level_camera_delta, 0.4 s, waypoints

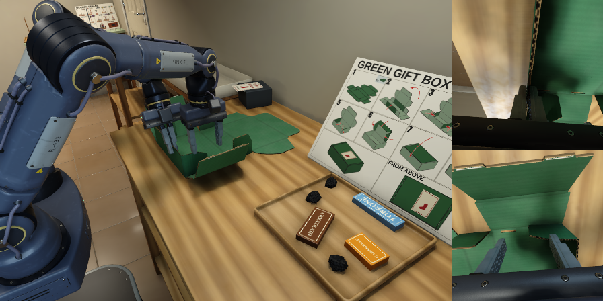R -77 396 695, -1 100 0, -87 -1 -49, 66. L -177 416 716, 21 91 -37, 87 0 49, 4. Base. Camera 478, -3 52 86, 100 6 0

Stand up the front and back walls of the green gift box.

R513479506500500499514 L498504500500500501496 B500500500
